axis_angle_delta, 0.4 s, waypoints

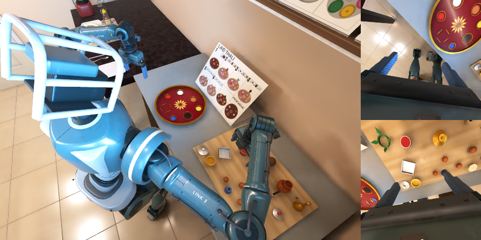R 303 -470 185, 0 4 -100, -62 -78 -3, 110. L 390 147 278, 0 0 -100, 0 -100 0, 110. Base. Camera -77 -417 848, 48 31 -82, 53 -85 -1

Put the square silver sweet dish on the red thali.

right position: 1.5 2.0 0.5; rotation: -0.06 0.01 -1.00 26.3
left position: 0.0 0.0 0.0
base: 0.0 0.0 0.0
